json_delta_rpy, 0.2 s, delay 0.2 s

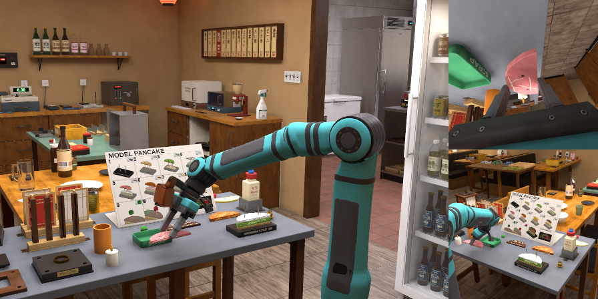R 475 358 82, -9 60 -80, -99 -15 0, 55. Base. Camera -963 861 645, 88 -43 -19, -44 -90 1

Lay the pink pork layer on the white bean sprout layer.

{"arm": {"position": {"x": 12.7, "y": -51.4, "z": 9.6}, "rotation": {"roll": 0.1, "pitch": 0.0, "yaw": -0.2}, "grip": 0.41}}
